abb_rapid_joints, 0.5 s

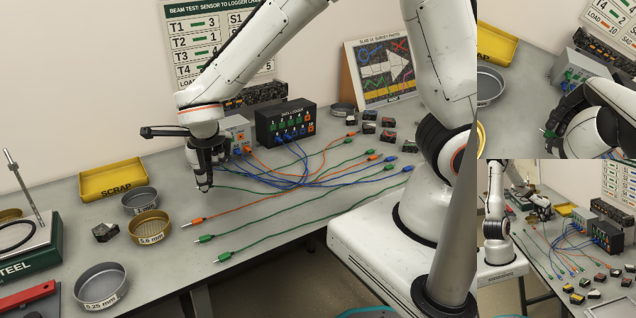R joints -55 16 117 -66 57 98, 461 359 80, 2 4 -100, 92 -39 0, 9, tips 20 51 176, 34 81 178, 8 81 178, -14 58 81, -31 58 73. Torso joints 468. Base. Camera -234 552 539, 80 -34 -49, -44 -90 -9
MoveAbsJ [-55.0,15.8,116.5,-65.6,57.3,98.2], vmax, fine, tool0;
g_MoveTo 8.9;
Set_thumb [20.5,51.0,176.3];
Set_index [33.7,81.3,177.6];
Set_middle [8.5,81.1,177.5];
Set_ring [-14.3,58.5,80.7];
Set_little [-30.7,58.4,73.2];
Set_torso [468.4];
Set_base [0.0,0.0,0.0];

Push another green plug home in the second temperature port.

MoveAbsJ [-52.2,19.6,106.0,-63.4,75.5,98.0], vmax, fine, tool0;
g_MoveTo 0.0;
Set_thumb [24.4,79.7,165.3];
Set_index [31.2,67.7,172.6];
Set_middle [7.7,67.5,171.3];
Set_ring [-14.7,61.1,79.5];
Set_little [-30.6,59.2,72.5];
Set_base [0.1,0.1,0.0];
